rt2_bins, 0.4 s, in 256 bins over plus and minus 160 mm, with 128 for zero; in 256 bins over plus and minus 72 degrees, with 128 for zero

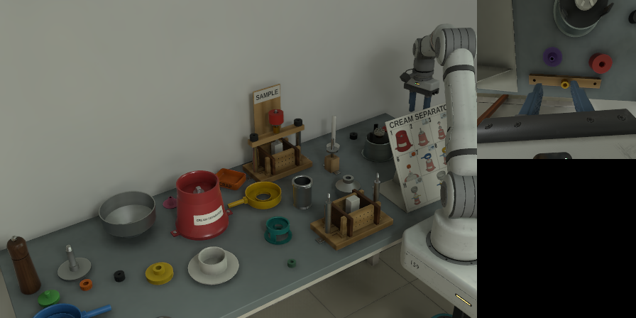R -322 -500 149, 3 3 -100, 10 -99 -3, 45. Base. Camera 1116 695 1065, -43 -74 -52, -84 53 -6

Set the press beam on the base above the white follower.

0 96 114 77 126 130 116 150 128 128 128
